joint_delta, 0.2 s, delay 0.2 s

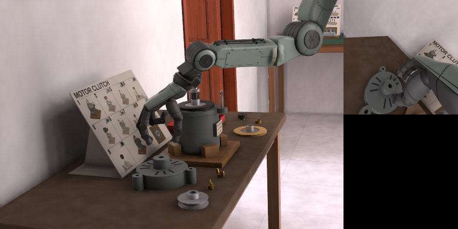R joints -61 23 71 -18 -60 30, 434 553 128, 0 1 -100, 83 56 1, 57, tips 20 18 149, 31 94 150, 8 94 150, -13 49 80. Torso joints 758. Camera -480 1599 539, 62 -75 -24, -78 -63 -7

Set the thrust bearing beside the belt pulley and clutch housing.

R547440703546371409496t500502500i500498500m500498500r500500500
